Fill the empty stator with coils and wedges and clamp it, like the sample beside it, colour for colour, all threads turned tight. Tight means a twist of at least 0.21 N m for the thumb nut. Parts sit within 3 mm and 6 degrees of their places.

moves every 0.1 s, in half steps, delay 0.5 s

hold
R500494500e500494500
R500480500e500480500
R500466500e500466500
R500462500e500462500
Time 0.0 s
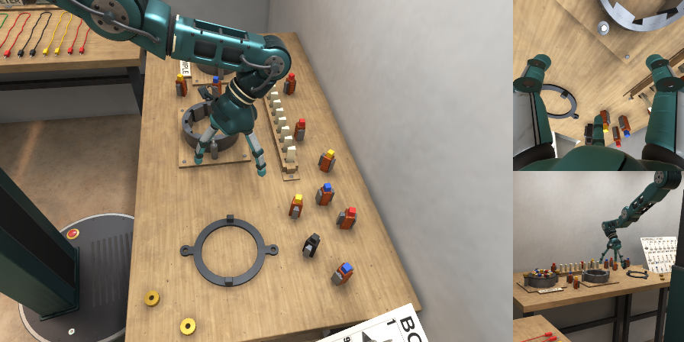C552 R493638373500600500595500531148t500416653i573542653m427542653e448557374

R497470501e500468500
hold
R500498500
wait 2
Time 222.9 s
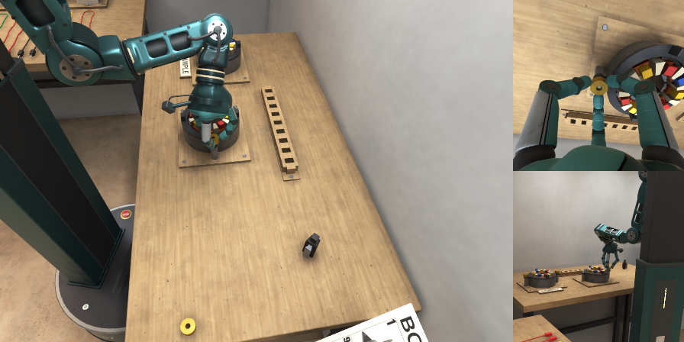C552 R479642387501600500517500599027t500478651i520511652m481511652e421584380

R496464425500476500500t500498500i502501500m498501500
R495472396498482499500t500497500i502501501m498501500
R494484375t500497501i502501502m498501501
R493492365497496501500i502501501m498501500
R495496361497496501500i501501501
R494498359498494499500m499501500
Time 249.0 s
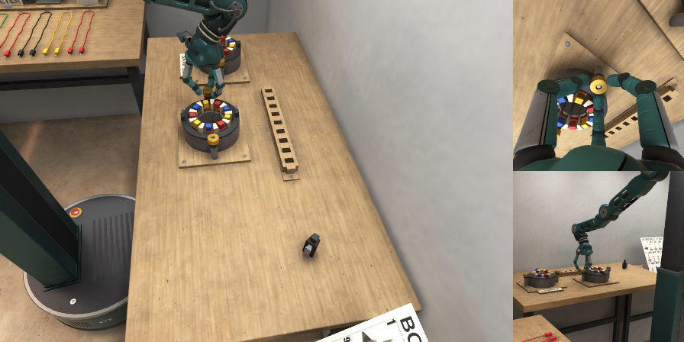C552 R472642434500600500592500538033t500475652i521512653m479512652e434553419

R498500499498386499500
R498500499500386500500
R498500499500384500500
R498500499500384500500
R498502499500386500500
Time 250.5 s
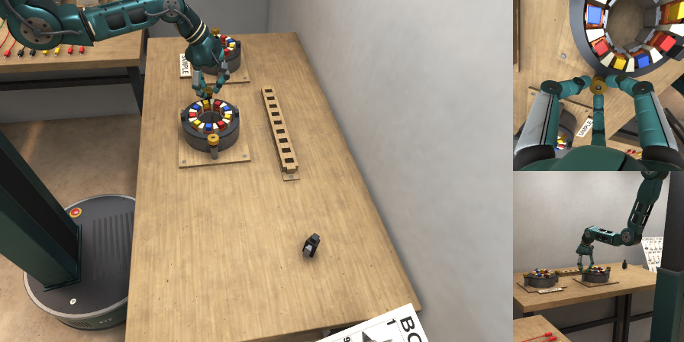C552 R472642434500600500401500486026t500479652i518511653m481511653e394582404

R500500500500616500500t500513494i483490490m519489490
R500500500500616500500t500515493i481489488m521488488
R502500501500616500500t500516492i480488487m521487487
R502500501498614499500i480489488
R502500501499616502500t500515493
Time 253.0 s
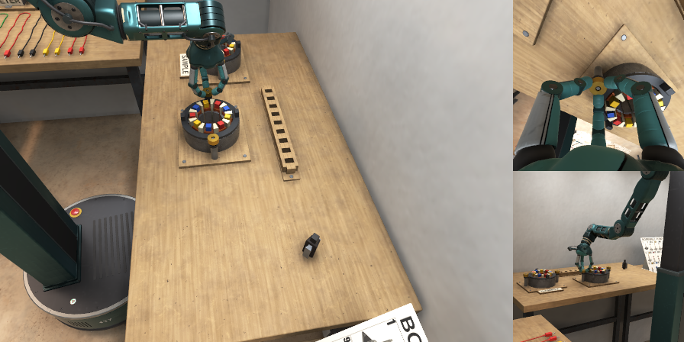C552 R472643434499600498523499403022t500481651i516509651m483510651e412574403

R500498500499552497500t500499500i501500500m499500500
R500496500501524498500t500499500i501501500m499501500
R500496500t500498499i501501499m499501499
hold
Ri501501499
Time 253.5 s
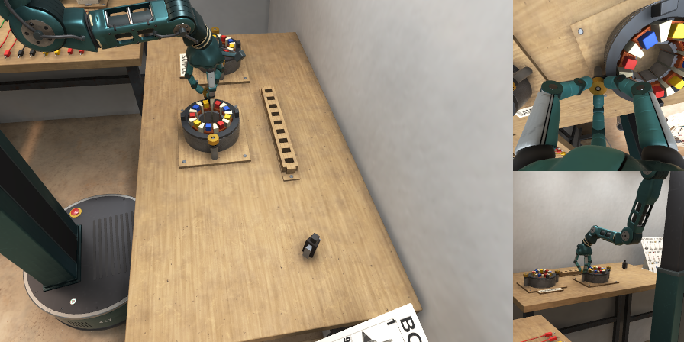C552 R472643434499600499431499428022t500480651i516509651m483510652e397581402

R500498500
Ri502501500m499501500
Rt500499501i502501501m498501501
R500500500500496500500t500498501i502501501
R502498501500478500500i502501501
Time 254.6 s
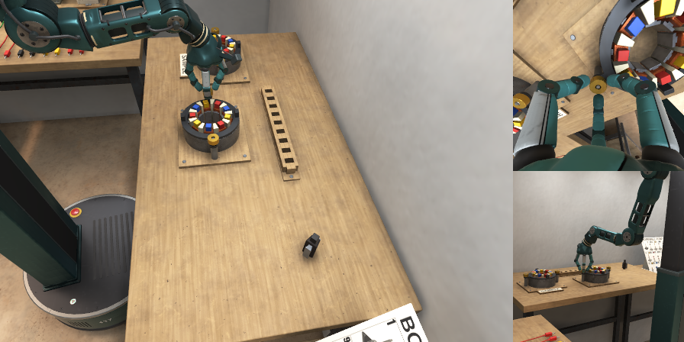C552 R472642434500600500426500433032t500475652i521512652m479512652e396581402

R502498501500384500500
R502498501500386500500
R502500501502386501500
R502500501501384503500
R500500500499384502500
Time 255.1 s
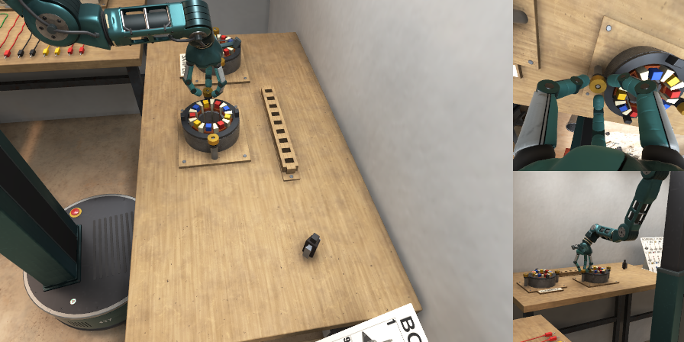C552 R471642434500600499505499400033t500475652i521512652m478513652e407577402

R499498502500384500500
R499498502500386500500
R499498502499386502500
R499500502499384502500
R499500502500384500500
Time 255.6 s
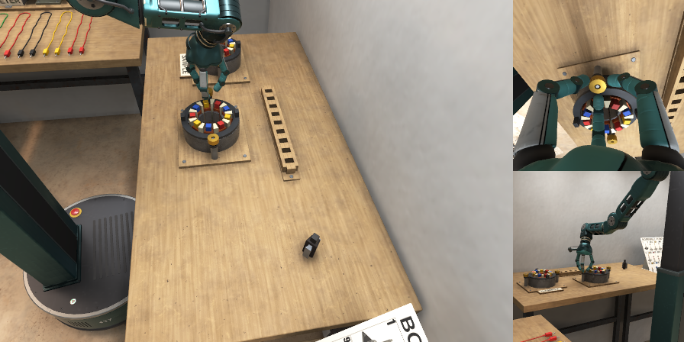C552 R472642434500600500593500464033t500475652i521512652m478513652e429562410

R497500501500386500500
R496500500500386500500
R498500499500384500500
R498500499498384499500
R498500499498386499500
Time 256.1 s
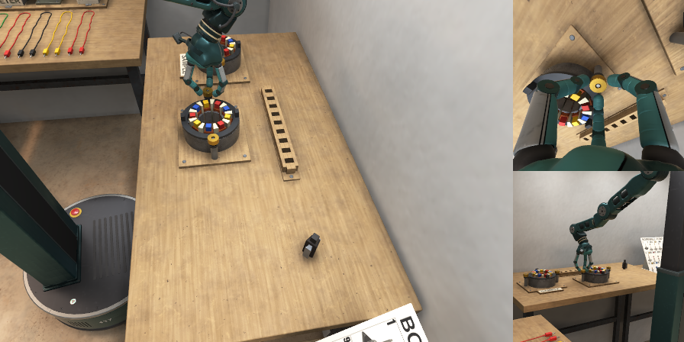C552 R472642434500600500577500563033t500475652i521512652m478512652e431555421

R498502499500386500500
R498502499500384500500
R498500499500384500500
R498500499500386500500
R499502497500386500500
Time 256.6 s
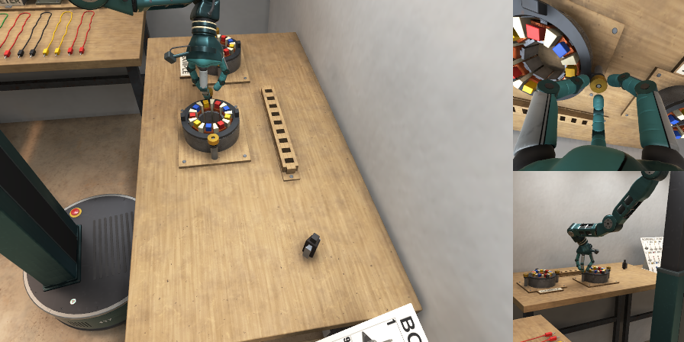C552 R472641434500600500484500599033t500475652i521512652m478512652e413570419

R501502498500390500500t500502500i498499500m502499500
R503502499501408498500t500504500i496498500m504498500
R503504499501432498500
R501504498501464498500t500504500i497498500m504498500
R500502500500492500500t500506498i492495496m508495496
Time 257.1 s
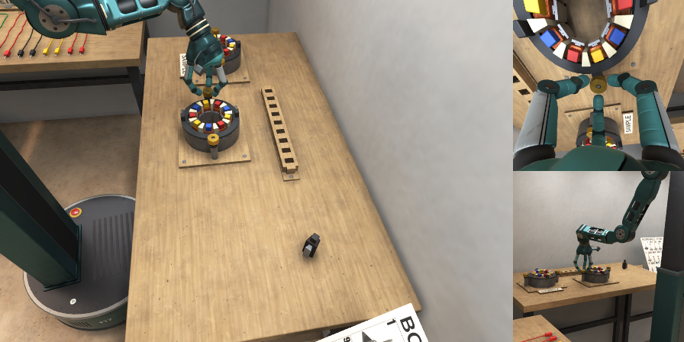C552 R471642434499600500411499545033t500475652i521512652m478512652e400578411

R498500499500522500500t500513494i482489490m518490490
R498502499500548500500t500514493i480489488m520488488
R498500499500578500500t500507496i488493494m512493494
R498500499499602502500t500508496i487493493m513492493
R500500500500614500500t500510495i485491492m516491492
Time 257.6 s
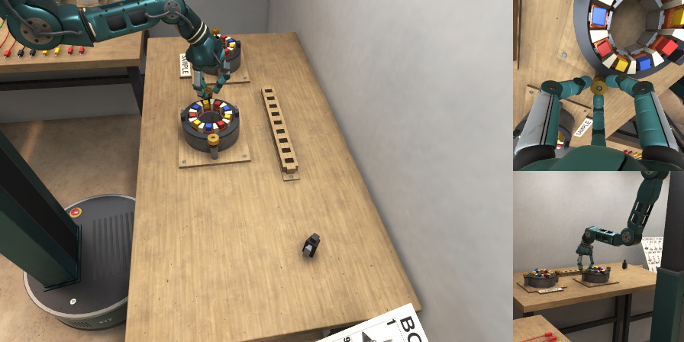C552 R472642434500600500401500486025t500480652i518510652m481511652e394581404

R499500502498616499500t500513494i481489489m519489489
R499500502498616499500t500516492i478487486m523487486
R502498501500616500500t500517491i477486485m524486485
R502498501500616500500
R502498501500616500500
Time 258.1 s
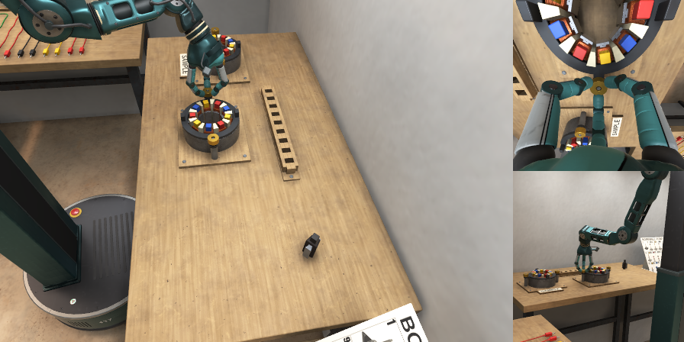C552 R472642434499600500417499555022t500481651i517510651m482510651e400579410

R502498501500616500500
R502498501500614500500
R502498501502614501500
R503498499502616501500
R503498499502616501500
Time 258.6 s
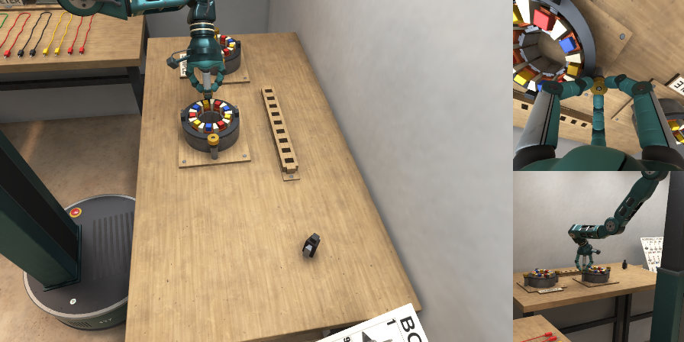C552 R471643434500600500507500600021t500482651i517510651m483510651e417567420

R503498499500616500500
R503498499501618498500
R503498499501618498500
R504498498502616497500
R504498498501616498500
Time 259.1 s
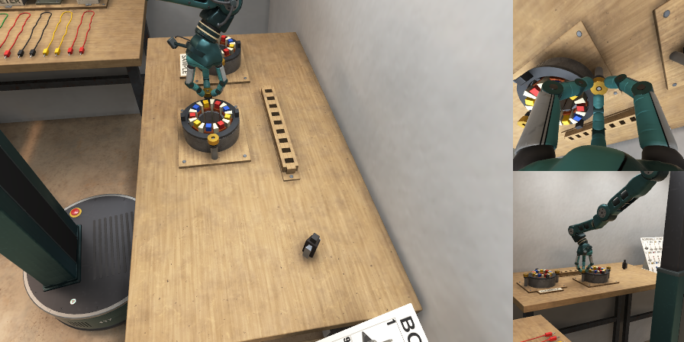C552 R471643434500600499589501545021t500482651i517510651m483510651e434552420

R504498498502616497500
R502498497502618497500
R502498497502618497500
R502498497501618498500
R500498496502618497500
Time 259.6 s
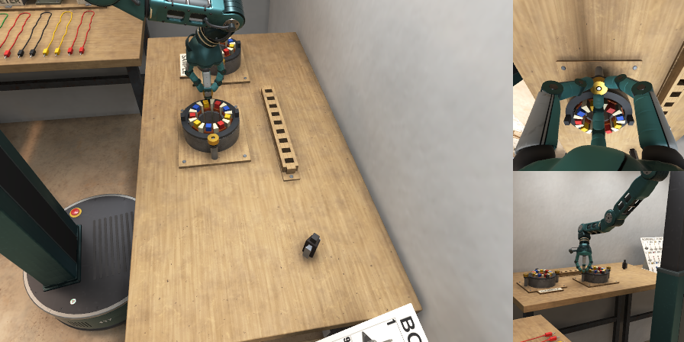C552 R471643434499600498584500445021t500482651i517510651m483510651e426564409

R500498496500616496500
R499498497500614496500
R499496497499610497500t500514493i481489488m519489489
R499496497502592497500t500505498i492495497m508496497
R499496497500570496500t500499500i501500500m499500500
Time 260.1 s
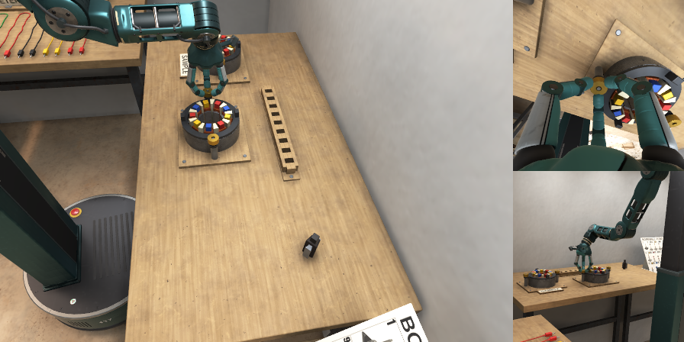C552 R472643434499600499494499400021t500482651i517510651m483510651e407577402

R499494497500540496500
R498492499499516497500t500499500i502501500m499501500
R500492500t500499499
hold
hold
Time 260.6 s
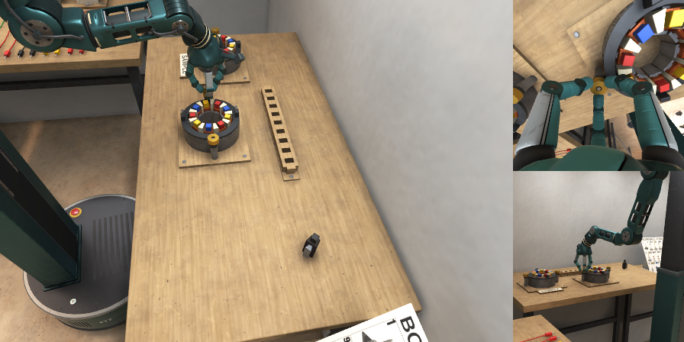C552 R472643434499600500420499440023t500480651i517510652m482510652e396581402

Rt500499501i502501500m499501500
R500500500500498500500t500498501m498501500
R501500498501478498500t500497501i502501500m498501500
R501500498501454498500t500498501m498501500
R501500498500426500500t500498501i501501500
R500500500500404500500
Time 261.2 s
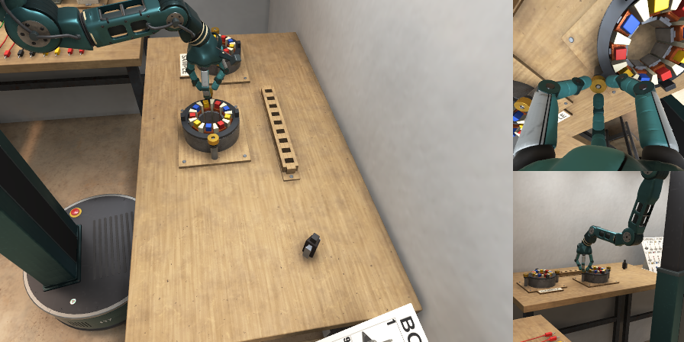C552 R472641434500600499416499446027t500478651i519511652m481511652e395582402

R502500501500392500500
R503500499500386500500
R503500499500384500500
R502500501502384501500
R502500501500386500500
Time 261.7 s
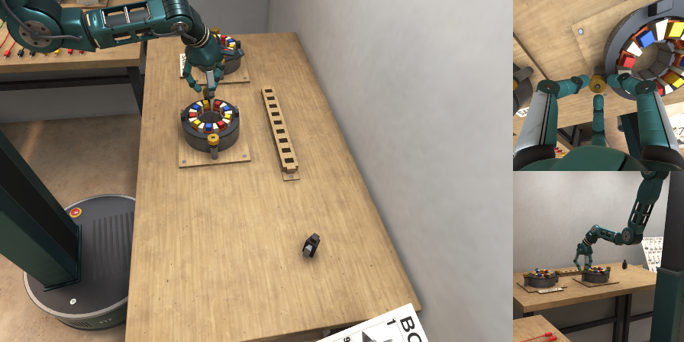C552 R471642434500600499444499417033t500475652i521512652m479512652e397581402

R502498501500386500500
R500498500499386502500
R500498500499384502500
R500500500500384500500
R499500502500384500500
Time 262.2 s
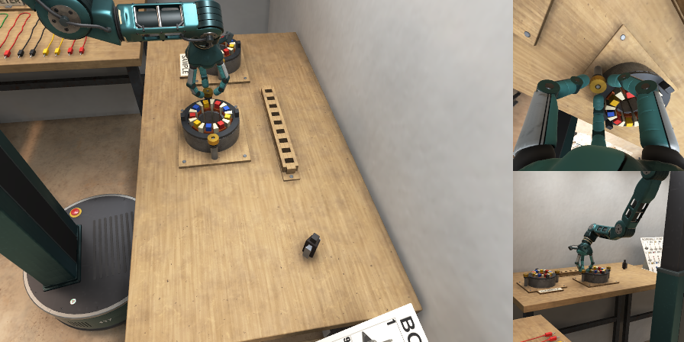C552 R472642434501600500551500414033t500475652i522512652m479512652e417572404

R499498502500386500500
R499498502498386499500
R499500502498384499500
R499500502497384501500
R499500502498384499500
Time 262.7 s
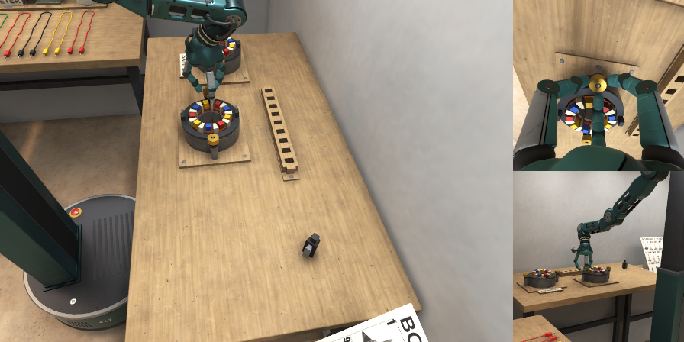C552 R472642433501600501600499491033t500475652i522512652m479512652e430560412

R498500499498386499500
R497500498498386499500
R498500499500386500500
R498502499500384500500
R498500499498384499500
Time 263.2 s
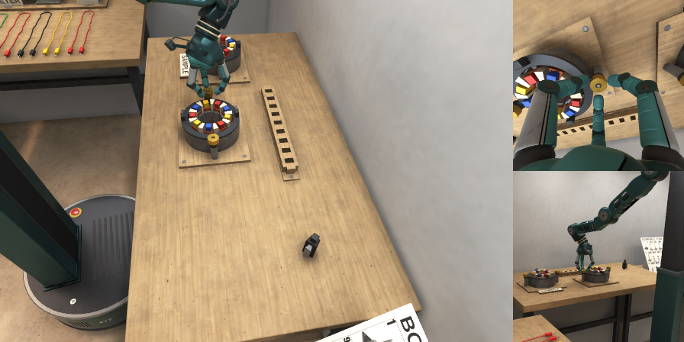C552 R472641434500600500557499582033t500475652i522512652m479512652e428558421

R498500499498384499500
R498500499500386500500
R498502499500386500500
R498504499501386498500t500501500
R501504498501404498500t500505500i497498500m503498500
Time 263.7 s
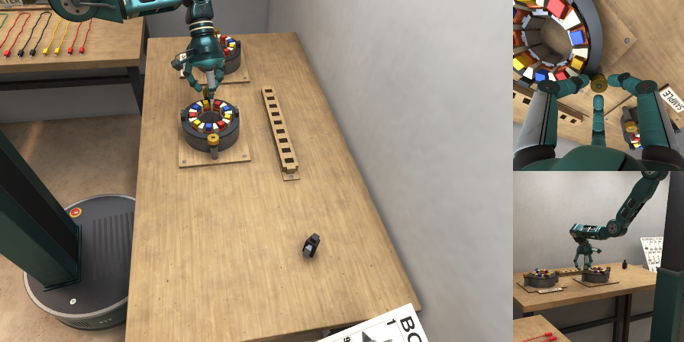C552 R472642434500600501458499591033t500475652i522512652m479512652e410573417

R503504499501428498500
R503504499501458498500t500504500
Rt500501500i499500500m501500500
R498502499500516500500t500508496i490494495m510494495
R498500499500542500500t500512494i485491492m515491492
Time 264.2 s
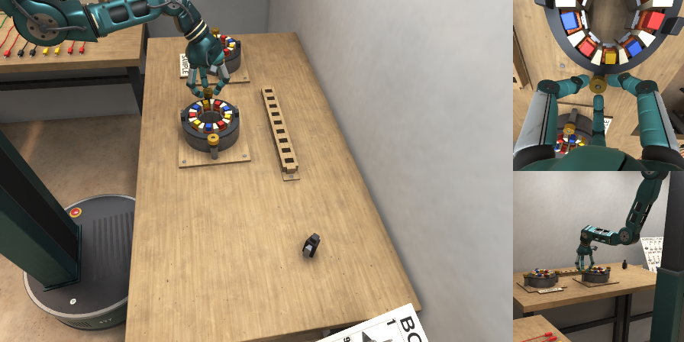C552 R471642434500600500400500503032t500476652i521512652m479512652e395581405

R498500499499574502500t500510496i488493494m512493494
R500500500499600502500t500511495i487492493m514492493
R499500502500612500500t500514494i484491492m517490491
R499498502500616500500t500515493i482489490m520489489
R500498500500616500500t500517491i480488488m521487487
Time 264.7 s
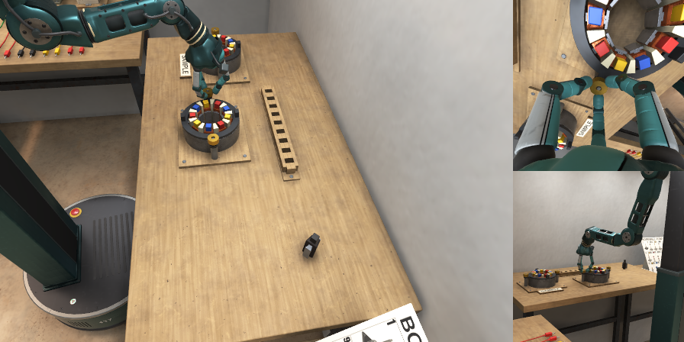C552 R472643434500600501400500498023t500481651i517510651m482510651e394581405

R502498501500616500500t500519490i478487486m523487486
R502498501500616500500t500517491i479487487
R502498501500616500500m522487487
R502498501502616501500
R503498502502614501500
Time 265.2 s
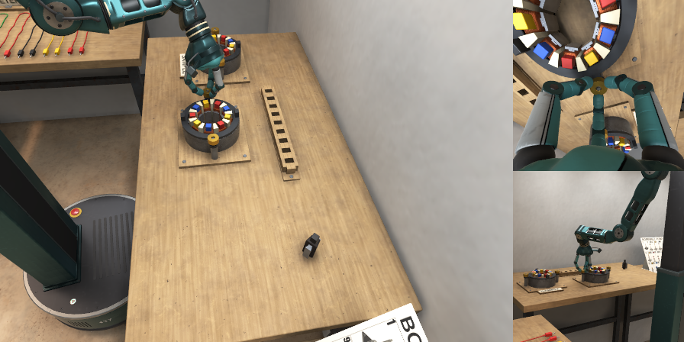C552 R471643434500600501443500582022t500482651i517510651m483510651e405576414

R503498502502614501500
R503498499502616501500
R503498499502618501500
R503498499503616499500
R504498498503616499500t500516492i480488488m521488488
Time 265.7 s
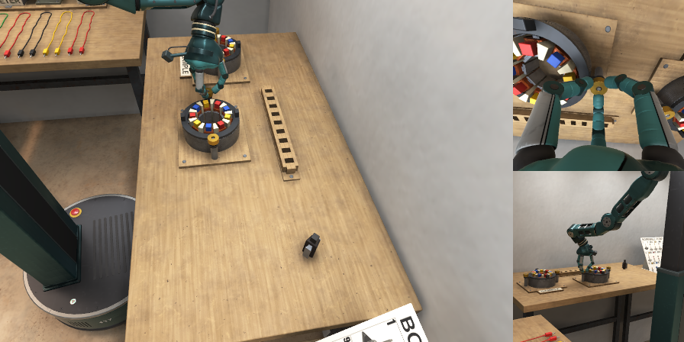C552 R471643434501600500542500591022t500482651i517510651m483510651e423562421

R504498498503616499500
R504498498503618499500
R504498498503618499500
R504498498504618498500
R502498497502618497500i480488488m519488488
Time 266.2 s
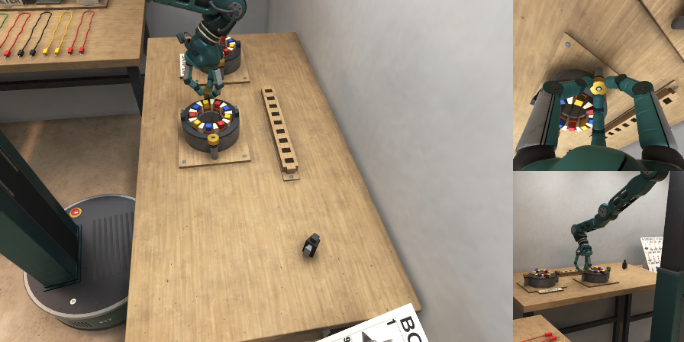C552 R471643434500600499600500510022t500482651i517510651m483510651e433556416

R502498497502616497500
R502498497501618498500
R502498497501618498500
R500498496502618497500t500516492i481488489m519489489
R500498496502616497500
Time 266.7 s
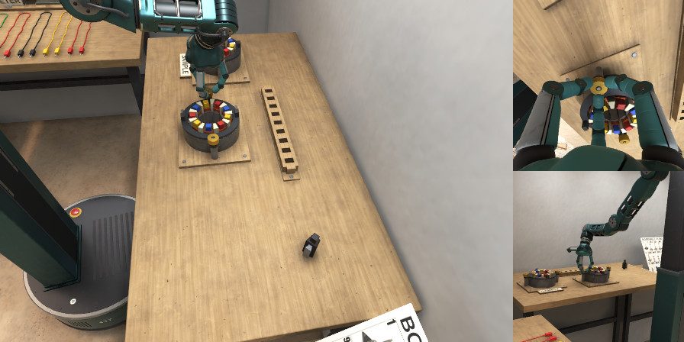C552 R471643434500600499558499419022t500481651i517510651m483510651e419570405

R499498497502612497500t500514493i483489490m517490490
R499496497500596496500t500507497i492495496m508495496
R499496497500574496500t500499500i500500501m500500501
R501494498501546498500i501501500m499500500
R501492498501520498500t500499500i501501500m499501500
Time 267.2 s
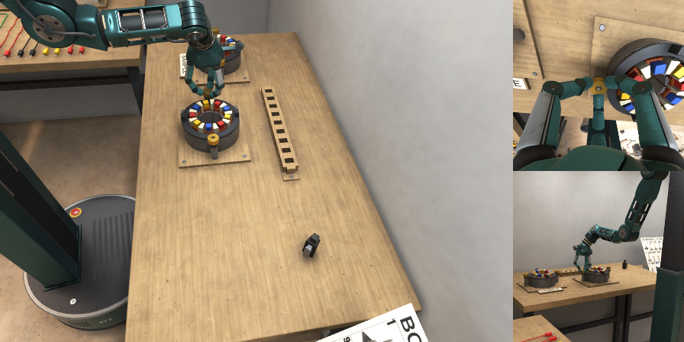C552 R472643434499600499458499409022t500481651i517510651m483510651e401580402

R500492500t500499499i502501499m499501499
hold
hold
Rt500498500m499501500
Rt500497501i502501501m498501501
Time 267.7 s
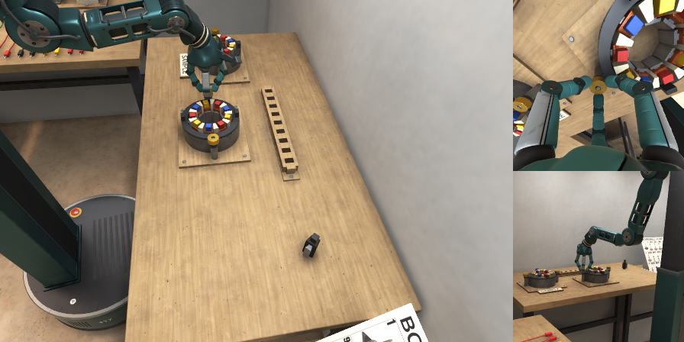C552 R472642434499600500416500446026t500479652i518510652m481511652e395582402

R500492500
R501480498
R499476497500498500500
R499476497500494500500t500498500i502501500m498501500
R500484496499482502500
R502492489499470502500
R502498485499452502500
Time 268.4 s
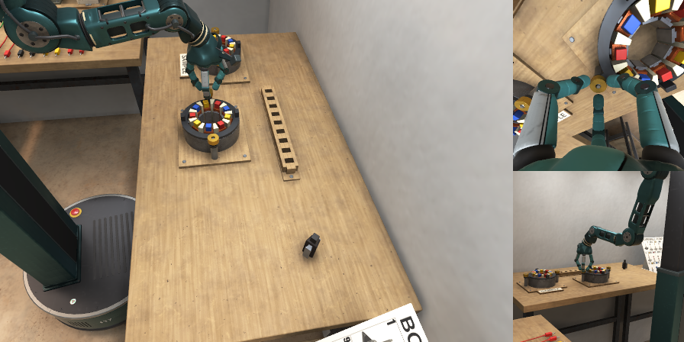C552 R471640434500600500416500446032t500476652i521512652m479512652e394582402

R503498479500436500500
R505496475500422500500
R507496474500414500500
R507498474500408500500
R508498472500406500500
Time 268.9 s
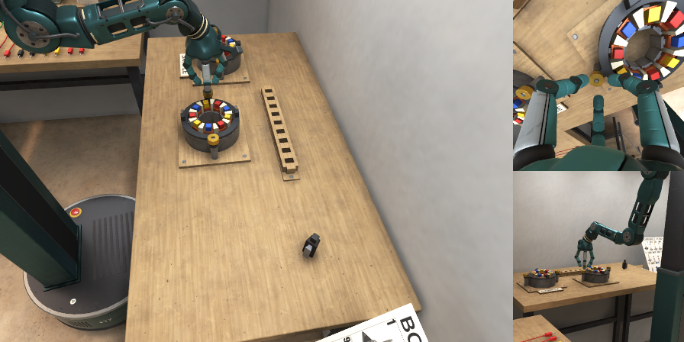C552 R472636432499600500426499433036t500474652i523513652m477513652e396581401

R508496472500404500500
R508496472500404500500
R515496474500406496500
R526496476499406490500
R546494478495410481500
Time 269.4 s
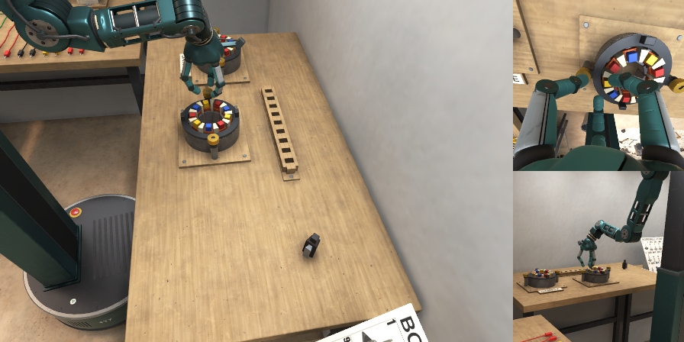C552 R473636426500600499492499400036t500474652i523513652m477513652e407577399

R562492482491412472500
R563492484490412470500
R554492484486410473500
R537494480485408479500
R521496477480406486500
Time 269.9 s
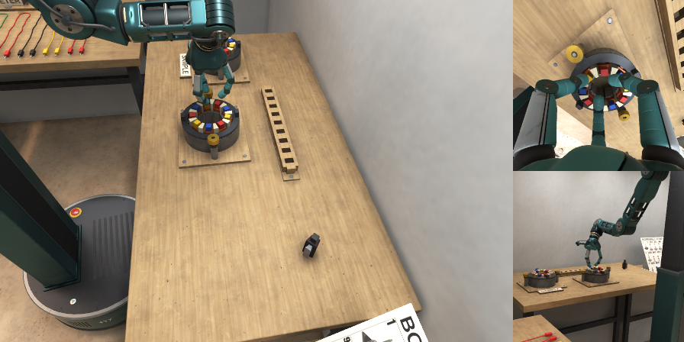C552 R477635418506600500570496429036t500474652i523513652m477513652e422568399

R503500476479406497500
R486502473478408505500
R469506470477410514500
R452508467478410522500
R446508465480410525500
